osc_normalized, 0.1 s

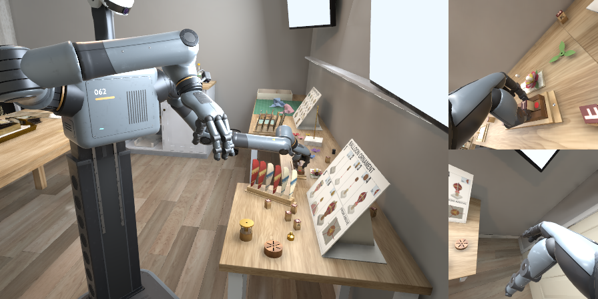R 504 38 383, 0 0 -100, 100 0 0, 96, tips 17 -13 122, 29 106 123, 6 107 125, -18 107 121. L 293 816 50, -22 24 -95, -50 -86 -10, 6, tips 16 -30 123, 25 -60 125, 6 -45 64, -14 -43 56. Base. Camera 1040 -440 632, -67 66 -34, 69 72 2

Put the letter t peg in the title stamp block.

[0.000, 0.000, 0.000, 0.000, 0.000, 0.000, -1.00, 0.000, 0.000, 0.000, 0.000, 0.000, 0.000, 0.000, 0.000, 0.000, 0.000, 0.000, 0.000, 0.000, 0.000, 0.000, 0.000, 0.000, 0.000, 0.93, -0.018, 0.032, 0.007, 0.000, -0.044, 0.012, 0.000, 0.000, 0.000, 0.000, 0.000, 0.000, 0.000, 0.000, 0.000]
